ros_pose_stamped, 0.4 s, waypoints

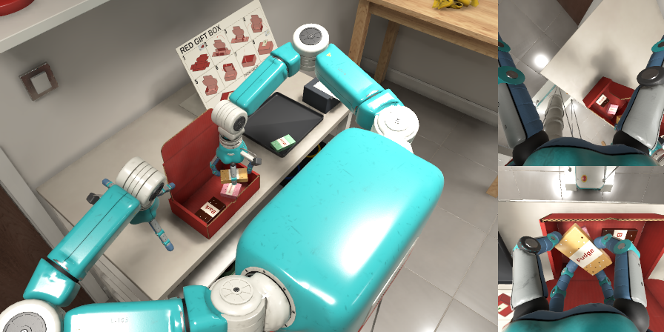R 383 -76 994, 0 1 -100, 69 72 1, 72, tips 0 -44 123, 34 0 123, 0 42 123, -14 0 123. L 385 238 1123, 37 1 -93, 93 1 37, 126, tips 0 105 99, 104 0 100, 0 -104 100, -104 0 100. Base. Camera -148 447 1901, 43 -48 -76, -76 -65 -2
right_pose: {position: {x: 0.3830, y: -0.0763, z: 0.9935}, orientation: {x: -0.373, y: -0.928, z: -0.003, w: 0.001}}
right_gripper: {position: 0.0724}
right_thumb: {thumb_x: 0.0000, thumb_y: -0.0443, thumb_z: 0.1230}
right_index: {index_x: 0.0335, index_y: 0.0000, index_z: 0.1230}
right_middle: {middle_x: 0.0000, middle_y: 0.0415, middle_z: 0.1228}
right_ring: {ring_x: -0.0141, ring_y: 0.0000, ring_z: 0.1227}
left_pose: {position: {x: 0.3851, y: 0.2376, z: 1.1233}, orientation: {x: 0.690, y: 0.699, z: 0.136, w: 0.131}}
left_gripper: {position: 0.1261}
left_thumb: {thumb_x: 0.0000, thumb_y: 0.1048, thumb_z: 0.0991}
left_index: {index_x: 0.1040, index_y: 0.0000, index_z: 0.1003}
left_middle: {middle_x: 0.0000, middle_y: -0.1038, middle_z: 0.1005}
left_ring: {ring_x: -0.1039, ring_y: 0.0000, ring_z: 0.1003}
base: {forward: 0.0000, left: 0.0000, turn_left: 0.000}

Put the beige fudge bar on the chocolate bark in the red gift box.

right_pose: {position: {x: 0.3941, y: 0.0094, z: 0.9771}, orientation: {x: -0.373, y: -0.928, z: -0.006, w: 0.000}}
right_gripper: {position: 0.0577}
right_thumb: {thumb_x: 0.0000, thumb_y: -0.0346, thumb_z: 0.1220}
right_index: {index_x: 0.0182, index_y: 0.0000, index_z: 0.1189}
right_middle: {middle_x: -0.0020, middle_y: 0.0275, middle_z: 0.1198}
right_ring: {ring_x: -0.0029, ring_y: 0.0000, ring_z: 0.1175}
left_pose: {position: {x: 0.3849, y: 0.2376, z: 1.1235}, orientation: {x: 0.690, y: 0.699, z: 0.136, w: 0.131}}
left_thumb: {thumb_x: 0.0000, thumb_y: 0.1050, thumb_z: 0.0990}
left_index: {index_x: 0.1055, index_y: 0.0000, index_z: 0.0985}
left_middle: {middle_x: 0.0000, middle_y: -0.1050, middle_z: 0.0986}
left_ring: {ring_x: -0.1051, ring_y: 0.0000, ring_z: 0.0985}
